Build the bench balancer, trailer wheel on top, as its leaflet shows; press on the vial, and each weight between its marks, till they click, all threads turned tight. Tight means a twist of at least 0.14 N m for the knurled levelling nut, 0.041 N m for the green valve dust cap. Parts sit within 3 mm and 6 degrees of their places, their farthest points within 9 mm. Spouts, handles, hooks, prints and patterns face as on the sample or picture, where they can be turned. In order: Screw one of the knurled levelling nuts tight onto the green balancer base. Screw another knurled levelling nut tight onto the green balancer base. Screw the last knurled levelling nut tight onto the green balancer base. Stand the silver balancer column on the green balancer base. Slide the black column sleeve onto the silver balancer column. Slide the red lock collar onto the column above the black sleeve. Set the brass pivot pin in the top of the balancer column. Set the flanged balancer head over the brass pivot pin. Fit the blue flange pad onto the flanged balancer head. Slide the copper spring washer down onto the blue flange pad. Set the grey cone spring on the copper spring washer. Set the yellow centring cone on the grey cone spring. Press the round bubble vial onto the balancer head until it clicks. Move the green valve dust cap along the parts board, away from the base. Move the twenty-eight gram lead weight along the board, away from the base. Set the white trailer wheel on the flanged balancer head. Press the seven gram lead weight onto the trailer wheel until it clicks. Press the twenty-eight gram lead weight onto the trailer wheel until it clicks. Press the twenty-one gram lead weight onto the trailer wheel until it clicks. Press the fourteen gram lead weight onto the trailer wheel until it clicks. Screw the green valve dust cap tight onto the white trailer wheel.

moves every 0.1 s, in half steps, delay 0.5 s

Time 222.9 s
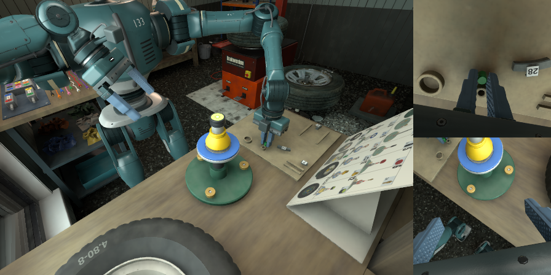C541 R458561358554584498495500400110e371526311 L548626386501600500567499426012e548537453

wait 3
L502476502
L511456504
L540460517
L564484531
L562514530
L540534519
L518536509
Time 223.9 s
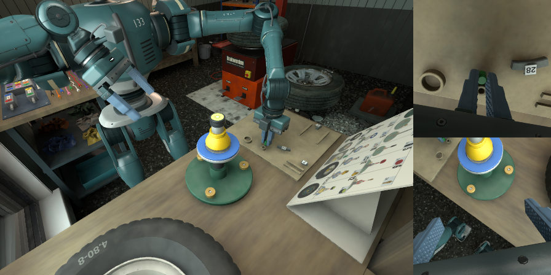C541 R458561358554584498495500400110e371526311 L549622387501600499567499426012e548536455

L506524501
L500512500
hold
L500500500
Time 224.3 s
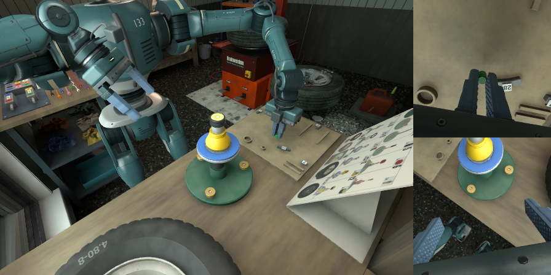C541 R458561358554584498495500400110e371526311 L560623392500600500567500426012e548537460

hold
L500500500500500500511
hold
L500500500
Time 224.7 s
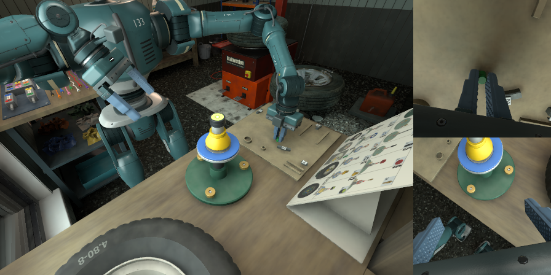C541 R458561358554584498495500400110e371526311 L561626392500600500567499426012e548538459

hold
hold
hold
L500482498500498500500
L501462494500494500500
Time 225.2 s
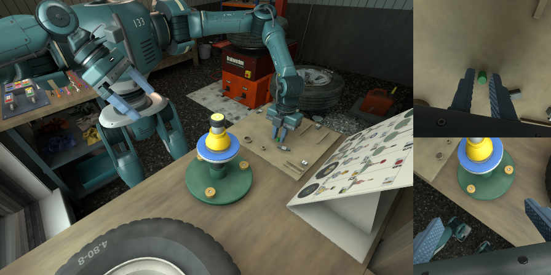C541 R458561358554584498495500400110e371526311 L561626392500600500567499426023e548538459

L503454481500484500500
L505462469500476500500
L505474460500470500500e500482464
L507484458500466500500e499486460
L507490460500468500500e499498460
L506494466500472500500e498502468
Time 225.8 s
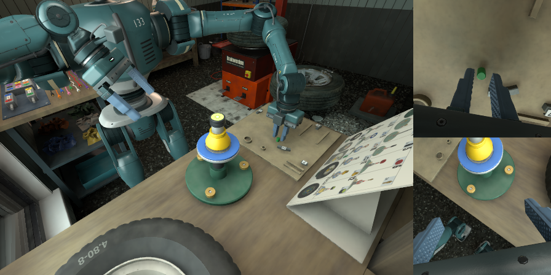C541 R458561358554584498495500400110e371526311 L561621391500600500569499428023e548536459

L502498479500482500500
hold
hold
hold
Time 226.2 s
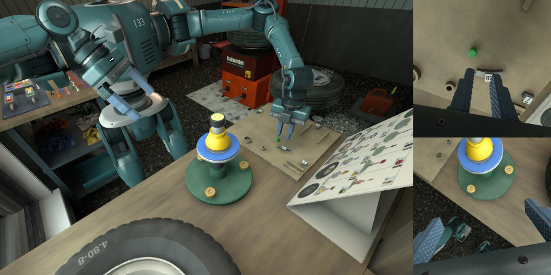C541 R458561358554584498495500400110e371526311 L562616385500600500582499443023e548534453

hold
hold
L502500502
hold
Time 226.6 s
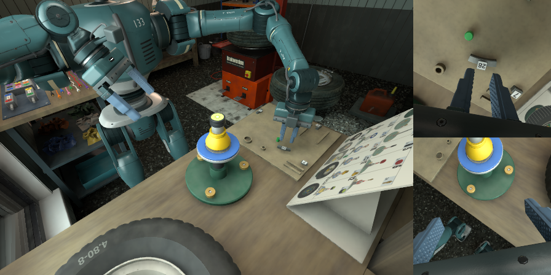C541 R458561358554584498495500400110e371526311 L563615380500600500589500454023e548534449

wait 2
L498518500
L498534498
L498542498
L500538498
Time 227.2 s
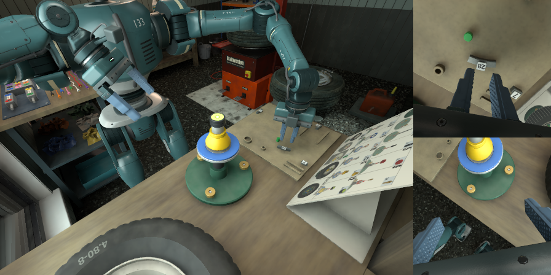C541 R458561358554584498495500400110e371526311 L563615380500600500589500454023e548534449

L500530500
L500522500
L500510500
hold
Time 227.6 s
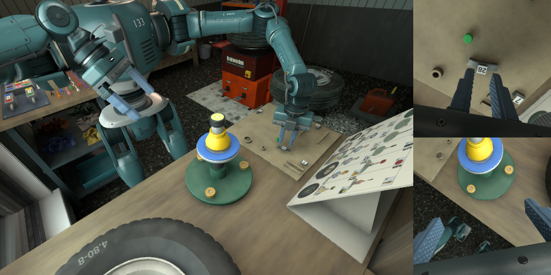C541 R458561358554584498495500400110e371526311 L563621380500600500589500454023e548537447

L500502500500500500487
hold
hold
hold
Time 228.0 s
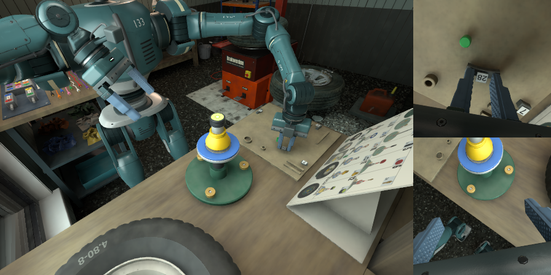C541 R458561358554584498495500400110e371526311 L563626380500600500589500454023e548539446

hold
hold
hold
hold
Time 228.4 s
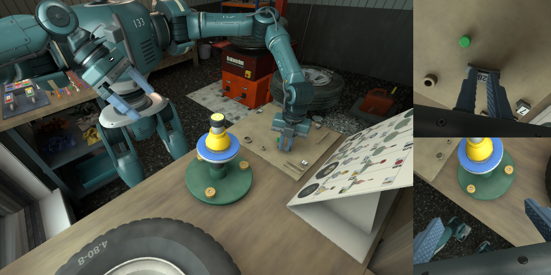C541 R458561358554584498495500400110e371526311 L563625380500600500589500454015e548539446

L503484504
L510470508
L532472523
L551492538
L551510536
L534520522
L516520509
L505516505
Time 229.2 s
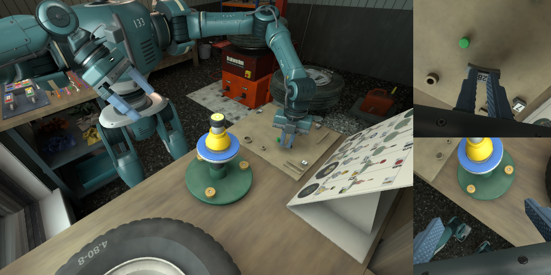C541 R458561358554584498495500400110e371526311 L564622381500600500589500454015e548538448

L502508502
hold
hold
hold
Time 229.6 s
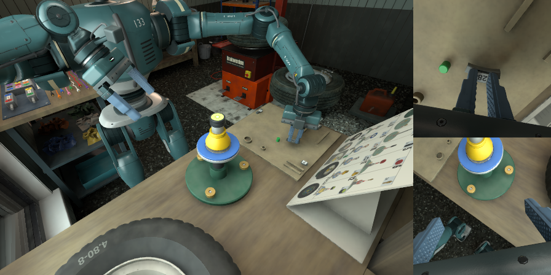C541 R458561358554584498495500400110e371526311 L573624387500600500589500454015e548539451

L500500500500500500510
L500500500500500500508
hold
hold
hold
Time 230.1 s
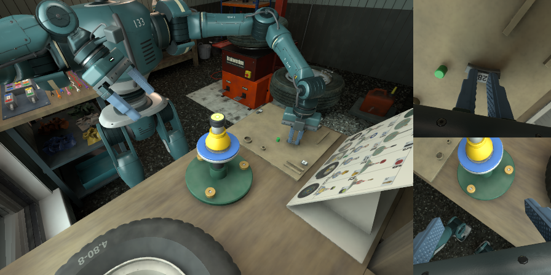C541 R458561358554584498495500400110e371526311 L573625387500600500589500454015e548540451

hold
L500482500
L500458500
L500428500e500466514
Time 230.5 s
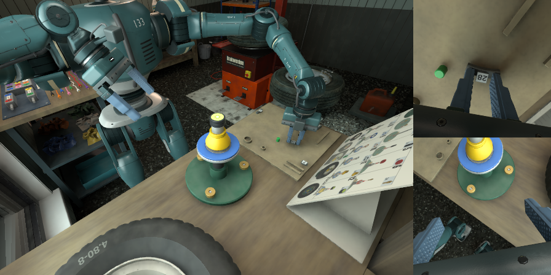C541 R458561358554584498495500400110e371526311 L573625387500600500589500454023e548540451

L498412500e499460518
L500400498e497458519
L500398498
L500400500
L500398500
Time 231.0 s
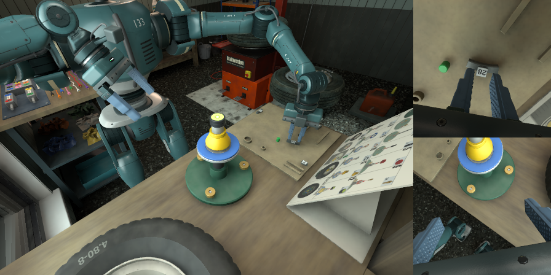C541 R458561358554584498495500400110e371526311 L573617387500600500589500454023e548537453

L500400500
L500400500
L500400498
L500404498e492462491
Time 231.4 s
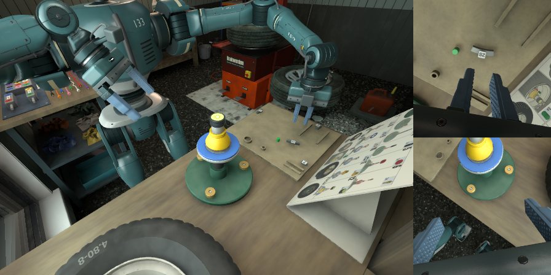C541 R458561358554584498495500400110e371526311 L573596387500600499589499454023e548529457

L500422498
L500444500
L500470500
hold
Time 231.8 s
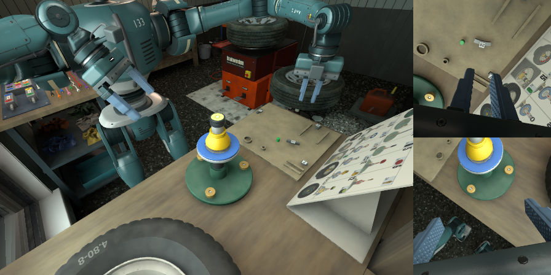C541 R458561358554584498495500400110e371526311 L573575387500600499589499454023e546522458

hold
hold
B500499502
B499494508
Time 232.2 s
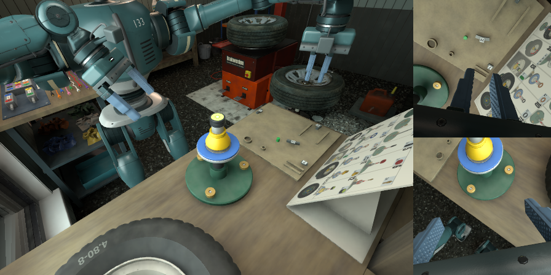C541 R458561358554584498495500400110e371526311 L573563387500600499589499454023e545518457

B499487516
B498481524
B498475531
L500500500 B497470538
B497467542
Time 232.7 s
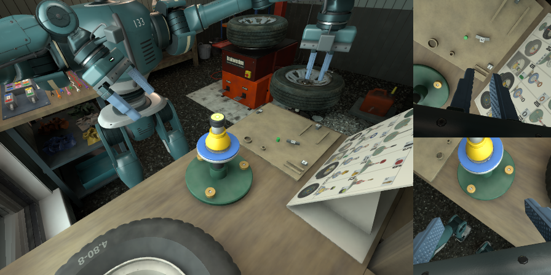C541 R458561358554584498496500400110e371526311 L573563388500600500589500454023e545517457

B497465545
B497463546
B497464546
B498466544
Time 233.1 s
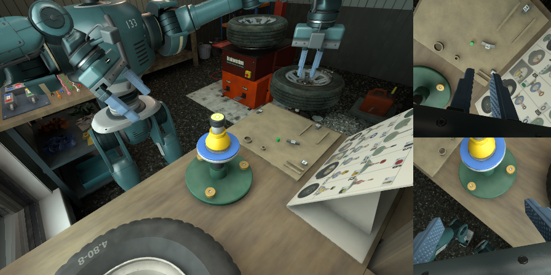C541 R456561357554584502503500400110e373526304 L568563395500600500592500461023e537517461

B498470539
B498474533
B498479527
B498486518
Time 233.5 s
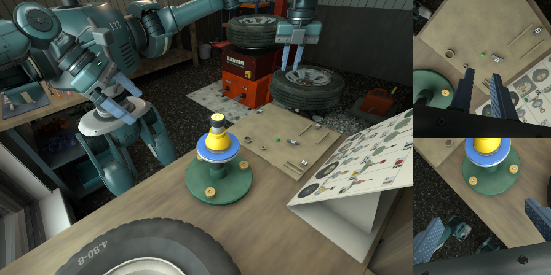C541 R453561354553584510518500402110e379526289 L558563408500600500597500475023e516517470

B499492510
hold
hold
hold
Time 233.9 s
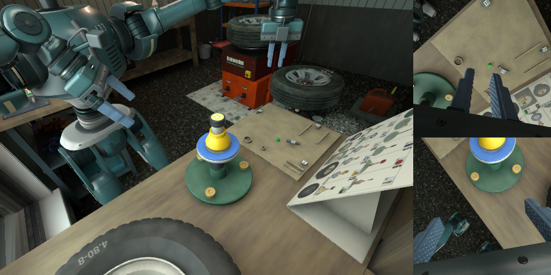C541 R451561351552584515528500404110e384526279 L550563416500600500599499485023e502517473

hold
hold
R496500476501510504460 L491500475497504496540
R493502448502520510460 L483500448497508492500
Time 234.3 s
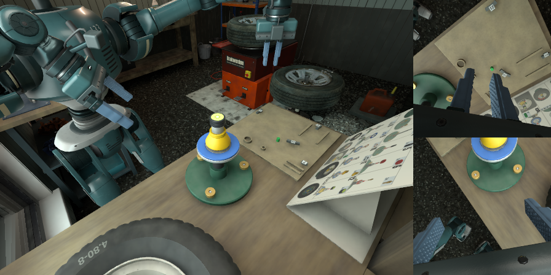C541 R451561351552584516529500404110e385526278 L549563418500600500599500487023e499517474

R487502417505534515460 L471500418494512491500
R484502399507542519463 L466500398492514489500
R482502389510546523500 L462500389492516487500
R484504387510546523500 L462500387491516485500e507484448
R484504387512548520500 L461498385489516486500e506482442
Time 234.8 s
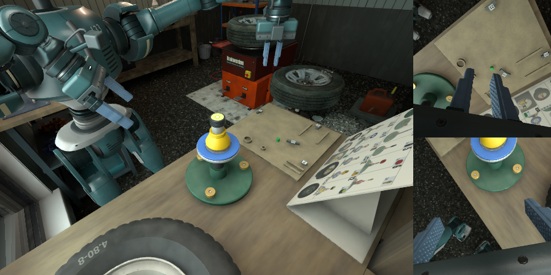C541 R450561348551585514525501403104e381527277 L548563415502600499599498485032e500517472

R482502389515550518500 L460498387490516488500
R483500391517550515500 L460498389488516488500
R482500389517550515500e460504503 L460500387488516488500
R485502391519550513500e468502504 L462500387488516488500
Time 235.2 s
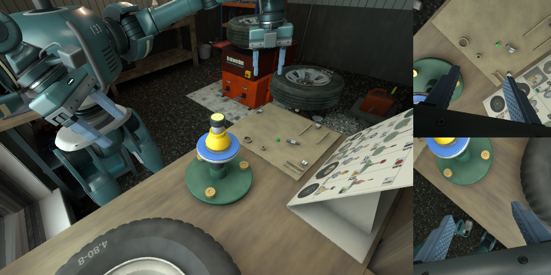C541 R447561327541591506495509401068e368529275 L541563394510599493596489475063e502515463

R485500393520550511500e470502503 L462500387488516490500
R485502393522550508500 L460498387488516490500
R487500393521552506500 L460498387488516490500
R489500392523552504500 L460498387486516488500
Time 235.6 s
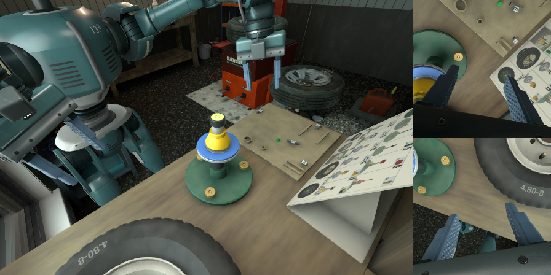C541 R443562304531595504459518410063e358531275 L532563370518597484591477466063e503513449

R487498393522552500500 L460500387486514488500
R489500392522552498500 L460498387486514490500e473502419
R489500392522554496500 L460500387486514490500
R491498392521554494500 L461516393486514492500
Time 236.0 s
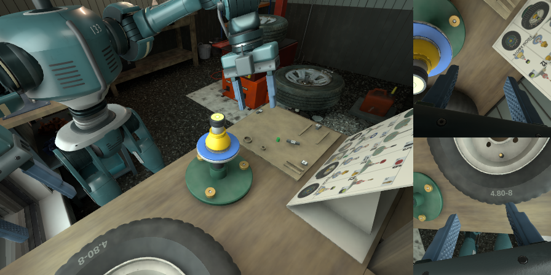C541 R440562282526596509429526435063e353532276 L524562347523594474585468458063e501512433

R492498390521554492500 L462538399489516494500
R492502390521554490500 L471566420493514495500
R492512390518556489500 L479590439495512497500
R492534400514554489500 L484606456498512498500
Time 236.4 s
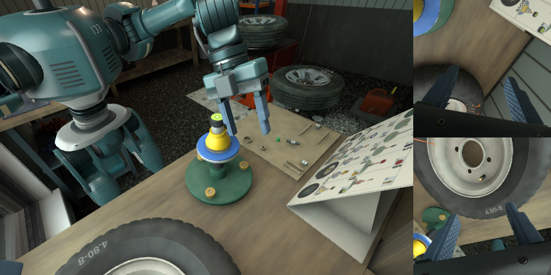C541 R437562259531594515411534471063e353533276 L515562323527589463577457453063e496513416

R495560416509550492500 L485606464498510500500
R497584436503544495500 L489590472498508500500
R497598450500538498500e489524498 L490566479500506500500
R497604460498532498500 L496534491
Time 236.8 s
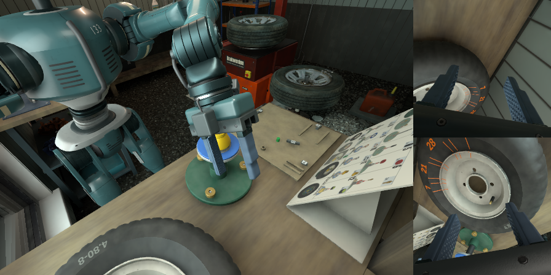C541 R435562236543589516410541513063e357534275 L508572304526585455570451448063e491523403

R498600466498530500500 L497512496
R497584472500524500500
R498560480500518500500
R496536487
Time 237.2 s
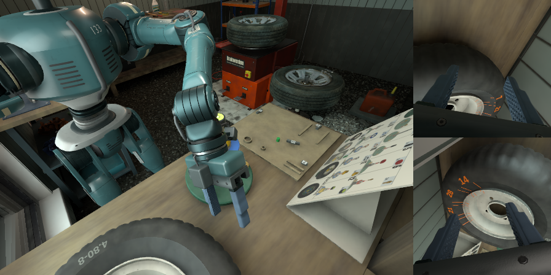C541 R433576220551586505422543545063e358539275 L506592297523585452567451444063e488535396

L502502498500500500500
hold
hold
hold
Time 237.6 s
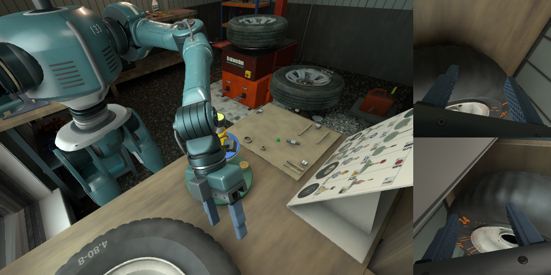C541 R433593214551586496431544558063e358543275 L505595296523585452566451443063e487536396

hold
L499502494
L501502492
hold
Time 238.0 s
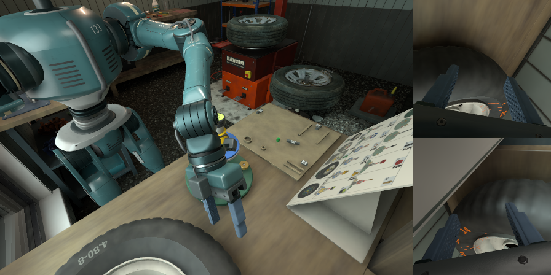C541 R433596213551586491434546559063e357544275 L505595296523585452566450443063e487535396

hold
L500502498
hold
R497518496 L502514498
R499540496 L503536495
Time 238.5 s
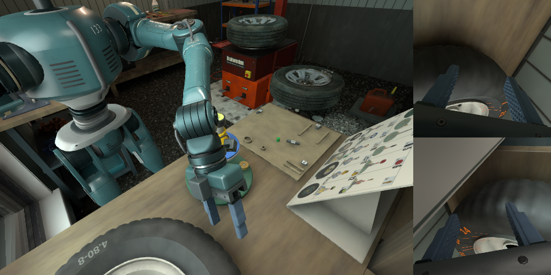C541 R433596213551586491434546559063e357544275 L505595296523585452566450444063e487536395

R501566496 L503560495
R501582496 L501576496
R500592498508500501500 L501584496
R498596498 L499588496
R502592502 L497578492
R505570505 L496562491
